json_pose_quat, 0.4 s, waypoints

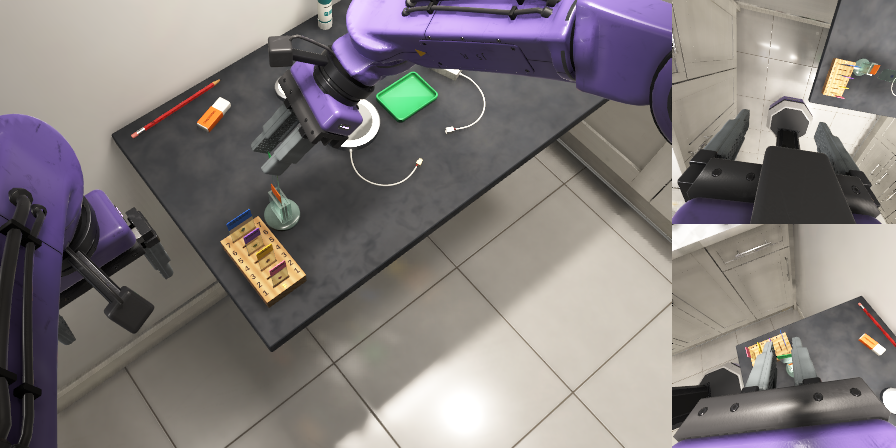R 654 -76 184, 16 69 -71, 97 -23 0, 24. L 566 157 281, 0 0 -100, 0 -100 0, 94. Camera 285 109 830, 34 -27 -90, -62 -79 0
{"right": {"position": [0.654, -0.076, 0.184], "rotation": [0.238, -0.723, -0.575, -0.301], "gripper": 0.024}, "left": {"position": [0.566, 0.157, 0.281], "rotation": [0.000, -1.000, 0.000, 0.000], "gripper": 0.094}}

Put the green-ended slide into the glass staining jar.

{"right": {"position": [0.661, -0.085, 0.171], "rotation": [0.262, -0.674, -0.631, -0.280], "gripper": 0.020}, "left": {"position": [0.565, 0.157, 0.281]}}
